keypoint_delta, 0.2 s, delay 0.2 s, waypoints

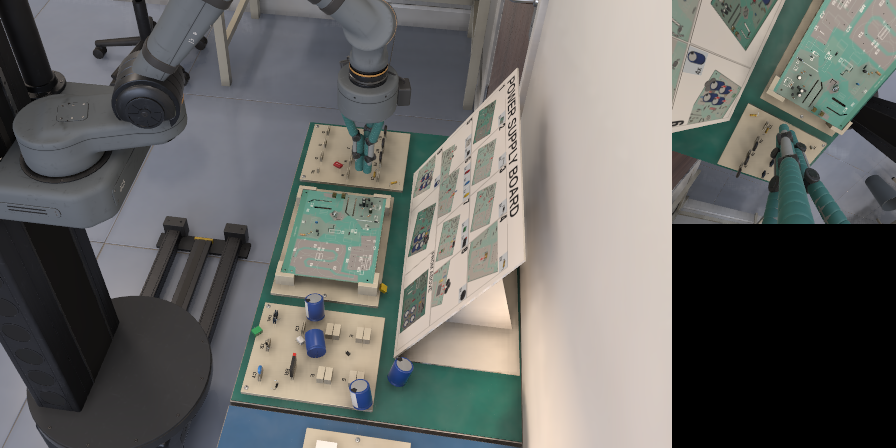R 53 909 997, 0 100 2, -43 2 -90, 2. Base. Camera 1775, 0 73 68, 100 0 0

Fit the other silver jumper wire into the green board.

R506500470497500497506500504 B500499500
